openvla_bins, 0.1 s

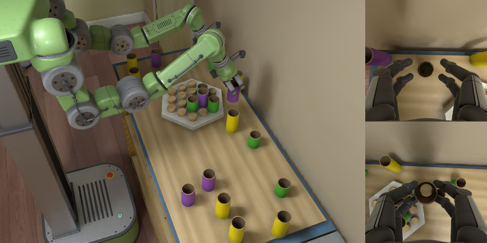R 195 -136 1424, 41 48 78, 40 67 -62, 29, tips 18 -23 146, 18 21 146, -18 23 146, -18 -23 146. L 145 -318 1735, 44 48 75, 33 69 -64, 56, tips 19 36 147, 18 -36 147, -18 -36 146, -18 36 146. Base. Camera 1165, 0 -68 -74

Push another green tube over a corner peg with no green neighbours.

120 115 139 128 124 125 28 128 128 128 128 128 128 128 128 128 128 128 128 128 128 128 128 128 128 115 128 128 128 128 128 128 128 128 128 128 128 128 128 128 128
